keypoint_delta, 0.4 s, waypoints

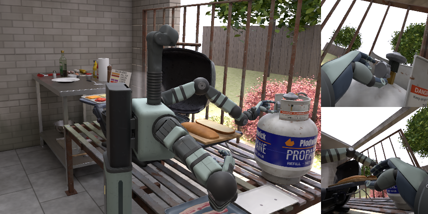R 263 515 1236, -37 0 93, 64 -73 26, 26, tips 13 20 104, 17 59 105, 4 58 105, -11 59 102. L 624 371 1590, 99 -1 -17, -14 52 -84, 37, tips 13 -5 104, 13 -74 105, 5 -36 63, -8 -34 55. Base. Camera 772, 1 24 97, 100 -2 0

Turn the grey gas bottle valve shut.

R500499499497504500503498502t500500500i500500500m500501500r500501500 L500499501498460487503544510t500500500i500499500m500500499r500500500 B500500500
